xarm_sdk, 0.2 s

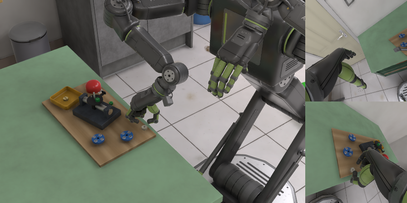R 422 -117 855, 0 -1 -100, 72 -70 1, 13, tips 17 27 106, 17 67 108, 6 43 74, -10 40 66, -21 39 59. L 378 190 1184, 0 0 -100, -100 0 0, 96, tips 15 12 123, 21 -106 124, 4 -106 125, -13 -107 122, -28 -104 102. Base. Camera 1082 761 1847, -48 -60 -63, -76 65 -3
right.set_servo_cartesian([421.6, -116.5, 855.2, 179.6, 0.2, 45.9])
right.set_gripper_position(119)
right.move_thumb(17.4, 26.7, 106.1)
right.move_index(17.3, 67.1, 108.0)
right.move_middle(6.3, 43.4, 73.8)
right.move_ring(-10.2, 40.4, 65.8)
right.move_little(-21.3, 39.4, 59.1)
left.set_servo_cartesian([378.2, 190.1, 1183.8, -179.9, -0.1, -90.0])
left.set_gripper_position(850)
left.move_thumb(15.0, 12.0, 123.1)
left.move_index(21.1, -105.7, 124.2)
left.move_middle(4.0, -106.2, 125.3)
left.move_ring(-12.5, -106.9, 121.5)
left.move_little(-28.1, -104.4, 102.2)
base.move(0.0, 0.0, 0.0)

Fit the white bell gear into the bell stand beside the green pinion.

right.set_servo_cartesian([419.9, -117.3, 848.8, 179.6, 0.2, 45.9])
right.set_gripper_position(156)
right.move_thumb(17.4, 23.7, 106.1)
right.move_index(17.3, 70.1, 107.0)
right.move_middle(6.3, 43.9, 73.3)
right.move_ring(-10.2, 40.6, 65.4)
right.move_little(-21.0, 39.3, 59.1)
left.set_servo_cartesian([378.2, 190.0, 1183.8, -179.9, -0.1, -90.0])
base.move(0.1, -0.1, 0.0)
